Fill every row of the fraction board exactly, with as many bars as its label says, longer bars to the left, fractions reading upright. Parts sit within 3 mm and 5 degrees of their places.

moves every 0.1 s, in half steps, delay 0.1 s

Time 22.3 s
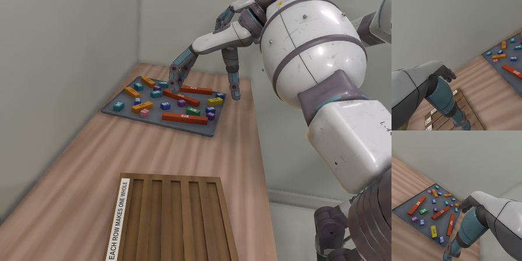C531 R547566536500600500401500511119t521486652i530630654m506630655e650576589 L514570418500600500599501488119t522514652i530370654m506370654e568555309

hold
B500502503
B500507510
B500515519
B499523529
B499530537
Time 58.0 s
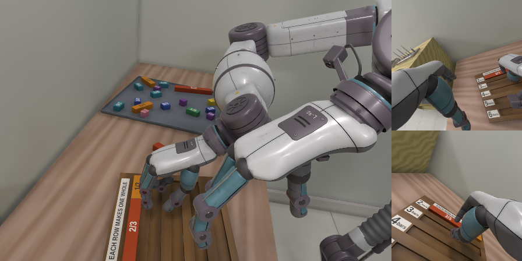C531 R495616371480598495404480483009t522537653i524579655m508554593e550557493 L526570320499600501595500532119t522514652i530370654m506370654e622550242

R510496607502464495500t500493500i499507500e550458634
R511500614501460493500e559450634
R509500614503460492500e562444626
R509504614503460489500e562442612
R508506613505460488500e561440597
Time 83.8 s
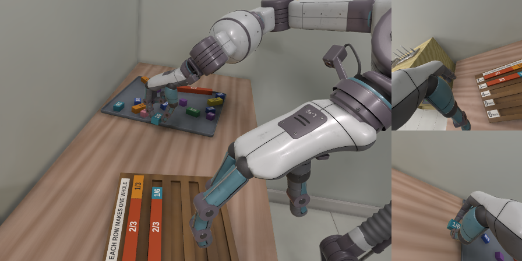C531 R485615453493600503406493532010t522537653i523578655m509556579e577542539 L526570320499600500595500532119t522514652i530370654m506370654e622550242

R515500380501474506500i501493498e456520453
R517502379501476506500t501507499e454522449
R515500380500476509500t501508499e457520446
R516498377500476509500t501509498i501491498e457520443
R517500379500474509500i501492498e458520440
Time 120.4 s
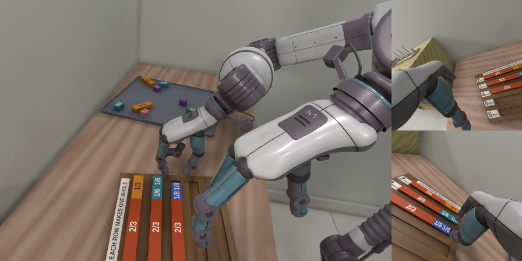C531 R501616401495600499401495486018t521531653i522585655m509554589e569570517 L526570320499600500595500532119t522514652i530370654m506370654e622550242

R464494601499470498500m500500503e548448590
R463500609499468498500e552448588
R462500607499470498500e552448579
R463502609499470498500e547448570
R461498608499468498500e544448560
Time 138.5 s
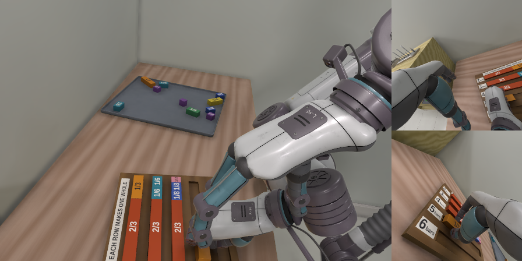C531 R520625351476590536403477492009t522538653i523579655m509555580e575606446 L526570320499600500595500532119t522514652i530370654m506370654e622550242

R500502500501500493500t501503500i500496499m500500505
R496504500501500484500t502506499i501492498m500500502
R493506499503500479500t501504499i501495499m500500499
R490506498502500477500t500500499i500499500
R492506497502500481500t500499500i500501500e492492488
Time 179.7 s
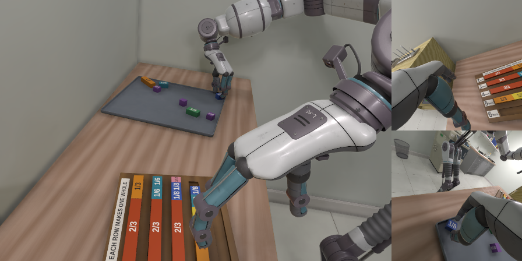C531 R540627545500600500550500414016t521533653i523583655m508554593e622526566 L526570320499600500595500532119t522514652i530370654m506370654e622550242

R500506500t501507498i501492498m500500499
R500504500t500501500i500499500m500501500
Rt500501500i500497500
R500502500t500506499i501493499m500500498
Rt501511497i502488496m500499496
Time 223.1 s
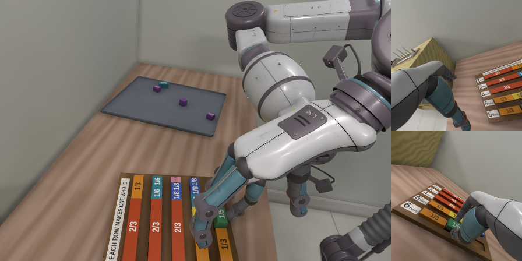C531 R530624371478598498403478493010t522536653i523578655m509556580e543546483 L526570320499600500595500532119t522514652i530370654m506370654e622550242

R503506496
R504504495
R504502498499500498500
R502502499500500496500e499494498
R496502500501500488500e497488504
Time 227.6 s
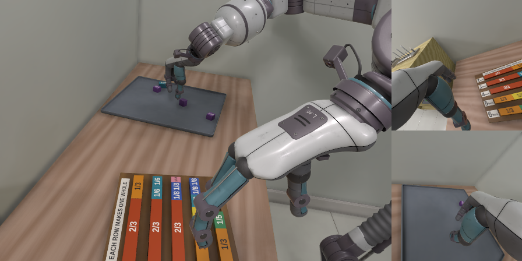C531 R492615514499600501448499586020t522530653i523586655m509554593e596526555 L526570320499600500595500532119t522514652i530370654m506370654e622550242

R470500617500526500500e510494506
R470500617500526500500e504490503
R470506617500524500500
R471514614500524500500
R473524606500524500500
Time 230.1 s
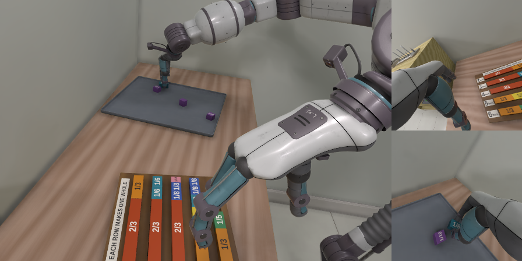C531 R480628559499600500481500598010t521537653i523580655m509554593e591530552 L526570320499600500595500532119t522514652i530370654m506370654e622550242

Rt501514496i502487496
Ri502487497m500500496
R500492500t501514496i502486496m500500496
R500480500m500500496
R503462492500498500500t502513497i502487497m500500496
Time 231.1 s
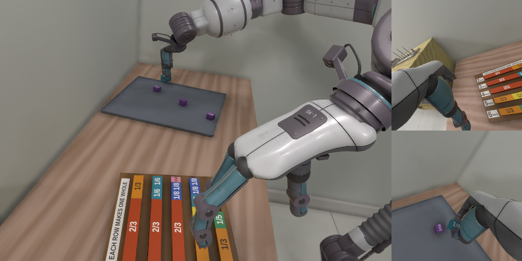C531 R484616547500600501470499596008t521538653i523578655m509555580e596525556 L527570320499600500595500532119t522514652i530370654m506370654e622550242

R529496386499474498500e510496506
R532500383500472500500i501494498e500500500
R531500381500472500500t501504499i501496498e496500497
R531502381500472500500t501503499i500497499m500500502e490502494
R531502381500472500500t501504499m500499503
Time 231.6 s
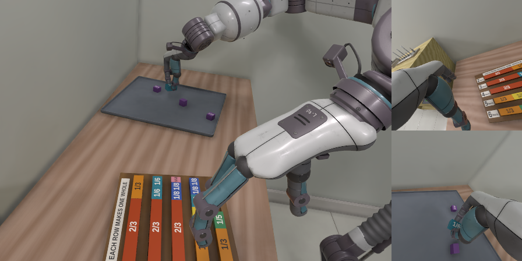C531 R492615518499600502449498586010t521537653i523579654m509556579e597525556 L526570320499600500595500532119t522514652i530370654m506370654e622550242

R532502383500472500500t501508498i501493498
R530500383500474500500t501510498i502489497m500500501
R532502383500474500500m500501499e470504481
R531500381501472502500t501510498m500501498e463502476
R532500383503472501500e463504476
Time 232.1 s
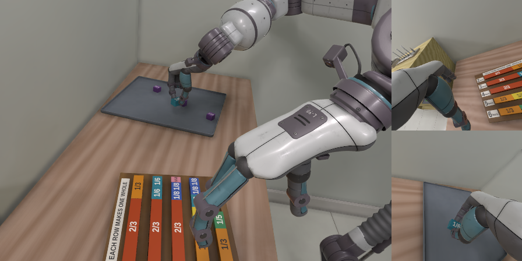C531 R500615488497600502430496572009t522538653i524578654m509556580e591526552 L526570320499600500595500532119t522514652i530370654m506370654e622550242

R532500383503472501500t501509498i501491498e459510472
R532500383501474502500t501508498i501492498m500500499e457512468
R532502383502474504500t501507498i501493498e452512464
R530500383502472504500t501506499i501494499e450512460
R532502383502472504500t501505499e448514455
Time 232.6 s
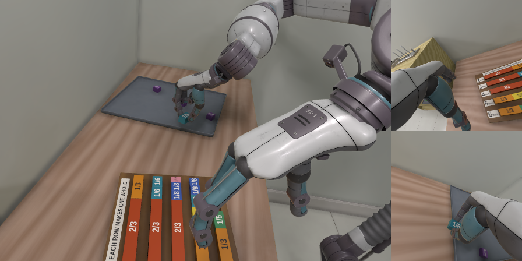C531 R508615459494600504416493553009t522538653i524579654m509556579e580529544 L526570320499600500595501532119t522514652i530370654m506370654e622550242

R532502383501472502500i500495499e446514451
R532500383500474504500t501504499i500496499m500500501e445514445
R532502383500474504500t500503499i500497499m500500502e443516441
R534500382500472504500t500501499i500498499m500499504e445516436
R532502383502472504500t500501500m500499505e444520430
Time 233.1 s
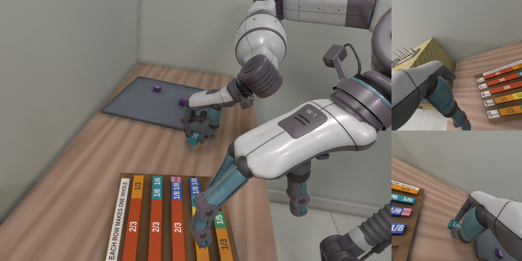C531 R516615430490599503406489532010t522537653i523579655m509555581e565533529 L526570320500600500595500532119t522514652i530370654m506370654e622550242

R532498383501472506500t500503499i500497499m500499504e445516427
R535502383501472506500t501508499i501493499m500500501e447518424
R533500384499472507500t501512497i501489497m500501498e450516420
R532498383499474507500i502489497m500501497e453516416
R531508390498474505500t501509498i502490498m500500497e458518418
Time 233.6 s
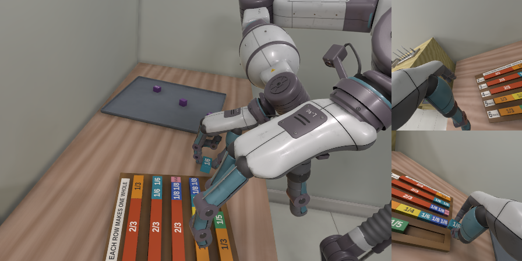C531 R524615401483599501402483509008t522538653i523578654m509555582e552537509 L526570320500600500595500532119t522514652i530370654m506370654e622550242

R528514400498476505500t501508498i501492498m500500497e466520425
R523526421500480504500t501506498i501493498e475524438
R516522440500486504500t500505499i500495499e483522453
R510518463499492503500t500504499i500497499m500500501e491516469
R506510486498496501500m500500502
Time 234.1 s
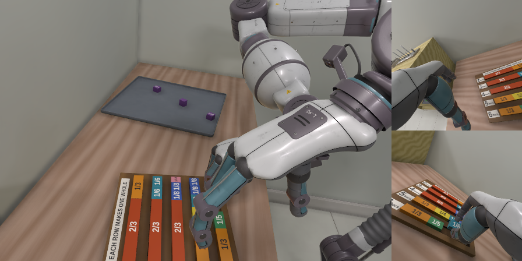C531 R529620382480598499402480494009t521537653i523579655m509555579e546542494 L526570320499600500595500532119t522514652i530370654m506370654e622550242

R501502497t501504499m500500503
hold
Rt501506499i501494499
R500502500t501507499i501492499m500500499
R501508502500498500500i501492498m500500498
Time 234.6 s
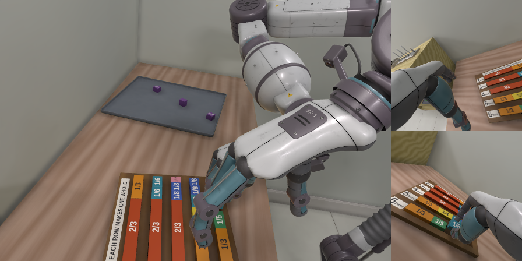C531 R529620381479598498402479493009t522538653i523579655m509555582e546543494 L526570320499600500595500532119t522514652i530370654m506370654e622550242

R501516502501498502500t501506499i501494498
R499520503501498502500t500504499i500496499
R501520502t500503499i500497499m500500501
R500516500t500502499i500498499m500500503
R502512499i500498500m500499505
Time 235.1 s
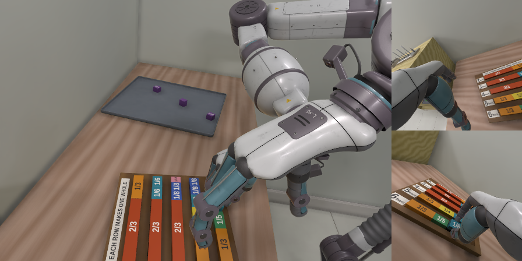C531 R529624382479598498403479492010t521537653i523579655m509555582e547545495 L526570320499600500595500532119t522514652i530370654m506370654e622550242

R501506497i500498500m500499505
R503504496t501506499i501494499m500500503e496498493
R503502496499500498500i501493498m500501498
R502502499500500496500i501495498
R497502499501500488500t500503499i500496499
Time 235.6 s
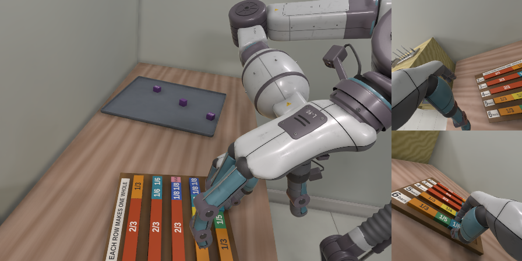C531 R530625381480598498402480492009t522538653i523579655m509555584e547545494 L526570320499600500595500532119t522514652i530370654m506370654e622550242

R493504499502500481500t500502500i500497500
R490504498502500477500t500501500i500498500m500500501
R490504498502500477500t500499500i500499500e497484504
Ri500500499e498486501
Rt500499500
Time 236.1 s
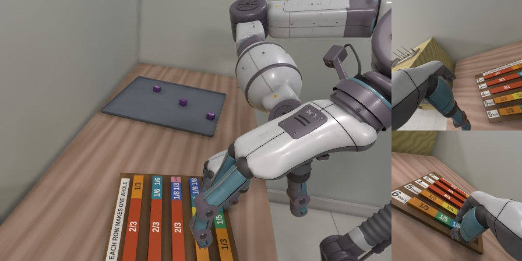C531 R529626381496600500400496492011t521536653i523580655m509555584e546542495 L526570320499600500595500532119t522514652i530370654m506370654e622550242

R502500499500500500500t500499500i500501500
Rt501497500i500503500
R500500500t501496500i500503500
hold
R498494501t500498500m500500501
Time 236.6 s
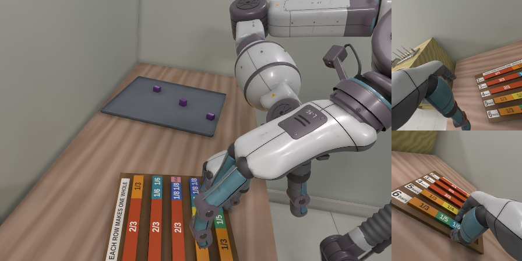C531 R529626381496600500400496492016t522533653i523583655m509555584e546542495 L526570320499600500595500532119t522514652i530370654m506370654e622550242

R500480500m500500503
R497464508500498500500t499500500
R494450523500496500500m500500503
R486450543500494500500t499498500i499503500m499500503e515458555
R479464565500490500500t500498500e527456576
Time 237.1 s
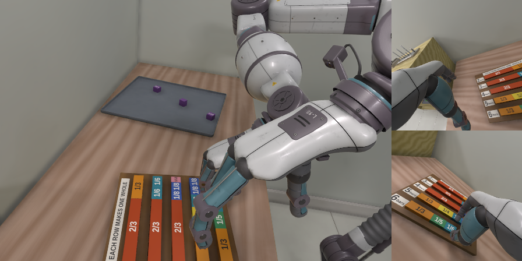C531 R527618385496600499401496490017t521532653i523584655m509555588e548537501 L526570320499600500595500532119t522514652i530370654m506370654e622550242

R473482583500486500500m500500503e544462594
R466492600500484500500e561468610
R466498609499484498500m500500502e573470616
R465500612499484498500m500500502e578472608
R464498610500484500500e580474600
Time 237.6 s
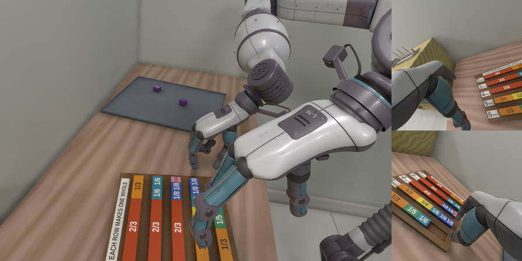C531 R520615409496600499403496477020t521530653i522586655m509555592e562528526 L526570320499600500595500532119t522514652i530370654m506370654e622550242

R464500610500482500500e582476591
R464500610499482498500e583474583
R464500610499484498500
R464500610500484500500
R464500610500482500500
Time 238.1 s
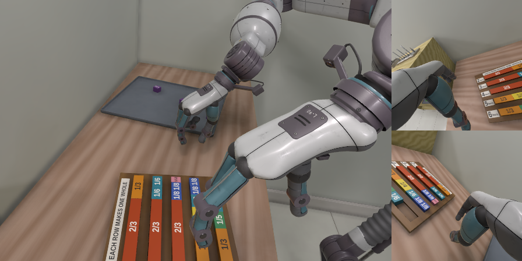C531 R511615436497600499407497463020t521530653i522586655m509555593e582523547 L526570320499600500595500532119t522514652i530370654m506370654e622550242

R464500610500482500500e566478545
R463500609499484498500
R463500609501484497500
R464500610502484499500
R464500610502482499500
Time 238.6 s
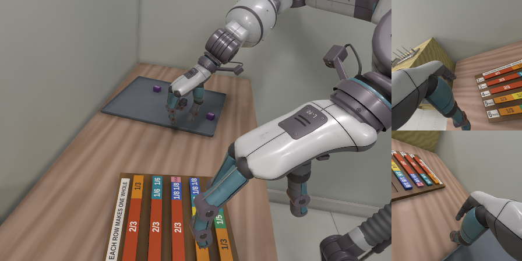C531 R502615463498600499414497449020t521530653i522586655m509555593e597519556 L526570320499600500595500532119t522514652i530370654m506370654e622550242

R464500610500482500500e537488519
R463500609500482500500
R465500608502482499500
R465502608501482497500
R465500608501482497500
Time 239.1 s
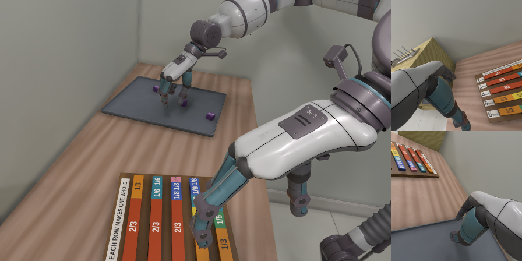C531 R493615491498600499422498437020t521530653i522586655m509555593e604518560 L526570320499600500595500532119t522514652i530370654m506370654e622550242

R465500608502482499500
R465500608502482499500e494502496
R465500608502484499500
R463498609502484499500
R465506608502482499500
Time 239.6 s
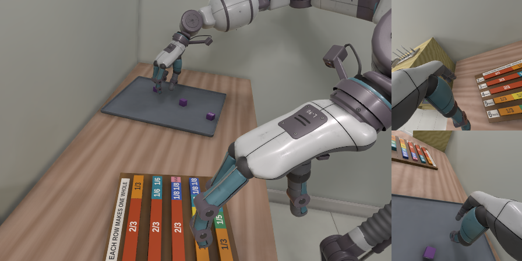C531 R484615518500600499432499426020t521530653i522586655m509555593e602520559 L526570320499600500595501532119t522514652i530370654m506370654e622550242

R464512610502482499500
R465520603502484499500e447518471
R469526592502486499500
R475528574503488501500
R481528555504490500500
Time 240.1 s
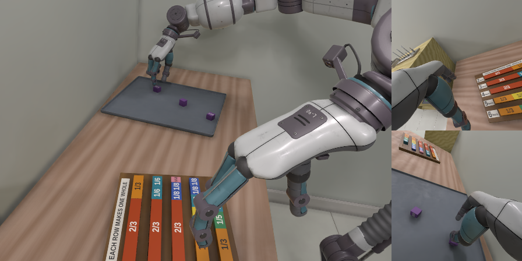C531 R476620542500600499443499418020t521530653i522586655m509555593e591526552 L526570320499600500595501532119t522514652i530370654m506370654e622550242

R489520535
R495510516502498499500
hold
hold
hold
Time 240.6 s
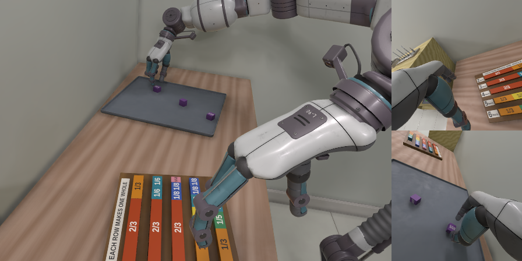C531 R474622547500600500445500416020t521530653i522586655m509555593e587529549 L526570320499600500595500532119t522514652i530370654m506370654e622550242

R502510499
R502520499
R502526499
R499524498t500501500i500499500
R499518498t500504500i501495500
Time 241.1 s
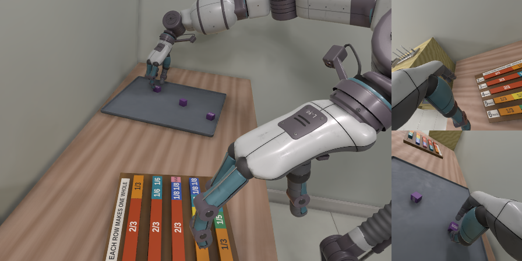C531 R475626547500600500445500416020t521531653i522586655m509555593e586531548 L526570320499600500595500532119t522514652i530370654m506370654e622550242

R500514500
Rt500504500i500495500
R500504500t500503500i500496500
Ri500497499
Rt501511497i502489497m500499497
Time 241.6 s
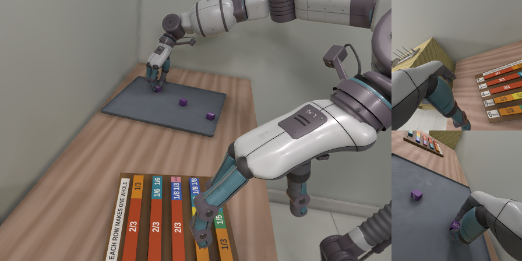C531 R475629547500600500445501416011t522536653i523579655m509555593e585532548 L526570320499600500595500532119t522514652i530370654m506370654e622550242

Rt502518495i503483495m500499496
Ri503484495
Ri502484495m500500496
R500492500t501515496i502485496m500500496
R500480500t501514496i502486496m500500496
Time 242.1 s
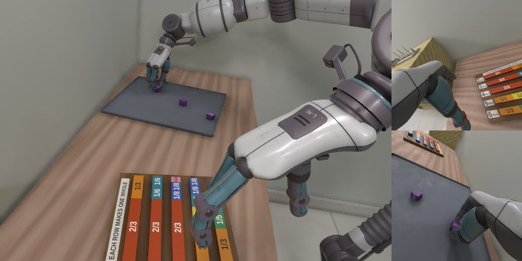C531 R475628547500600500445501416008t522538653i524577654m509554587e586532548 L526570320499600500595500532119t522514652i530370654m506370654e622550242

R503462492500502500500t501513496i502488496m500500496
R509448478500504500500t501511497i501490497m500500496
R516446456500508500500t501509498i501491498m500500496
R522452437500510500500i501491498m500500497
R529468416500514500500m500501498
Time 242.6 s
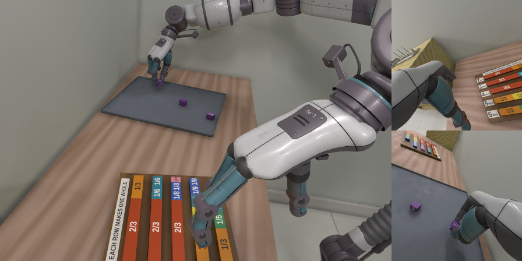C531 R477617539500600501441501419008t521537653i523578655m509554580e594525554 L526570320499600500595500532119t522514652i530370654m506370654e622550242

R534482400498516501500t501508498i501492498m500501498
R538496391498518501500t501506498i501494498m500501499
R538500391498518501500i501495499e534486518
R538500389498520501500t501505499e527482513
R538498389496520502500t502507499i501494498e521486510
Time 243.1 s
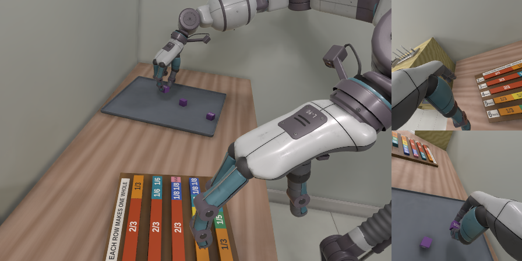C531 R486615513500600501429501429009t521537652i524578655m509555579e604521560 L526570320500600500595500532119t522514652i530370654m506370654e622550242

R538500389496518502500t502508499i501492498e512490505
R540504390496518502500i501491498
R538500391496518502500t501508498i501492498
R538500391496520502500i501493498
R537500391497520504500t500505499i500495499
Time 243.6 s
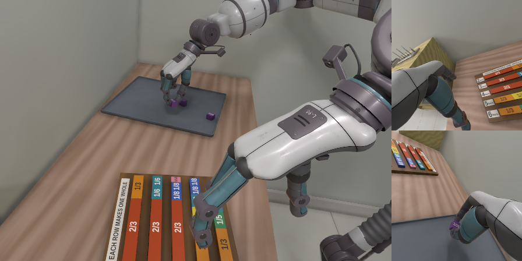C531 R496615485498600499419498441009t522537653i524578655m509555579e606520560 L526570320499600500595500532119t522514652i530370654m506370654e622550242

R538500389496520505500t500504499i500496499m500500501e476504488
R538500389496518505500t500503499m500500502e470504486
R538500389496518505500i500497499m500500503
R538500391497520504500t500502499m500499503
R538500389498520505500t501504499i501496499
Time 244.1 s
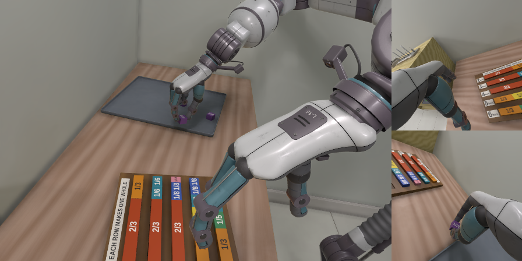C531 R506615457494600497411494455010t522537653i523579655m509555582e598522557 L526570320499600500595500532119t522514652i530370654m506370654e622550242

R538500389496520506500t501506499i501493498e441522463
R538502389496518506500t501509498i501491497m500501499e432522454
R538498389496518506500t501510498i501490497m500501498
R539500388498518505500m500501497
R540502390496520506500t501511498i502490498e418538427
